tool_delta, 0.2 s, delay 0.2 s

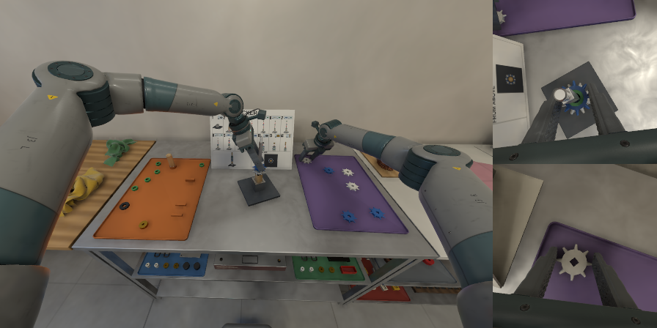R 331 568 726, -6 91 42, 99 0 15, 57. L 56 428 515, 42 91 0, -2 0 -100, 42. Base. Head 1 40. Camera 588, 0 64 77, 100 0 0

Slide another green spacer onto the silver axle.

R506500486500500500495 L464495469500500500500 B500500500 E501500
